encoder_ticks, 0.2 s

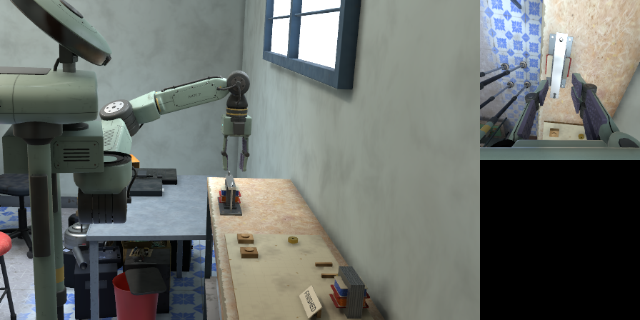R joints -86 111 70 94 -112 -108 78, 618 276 143, 0 1 -100, 100 -5 0, 42. Torso joints 560. Base. Camera 201 -1258 531, 27 94 -23, 96 -26 5
1068,3307,2840,3116,771,824,2934,42,560,0,0,2048

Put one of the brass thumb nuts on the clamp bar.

1098,3336,2835,3118,737,824,2798,42,560,0,0,2048
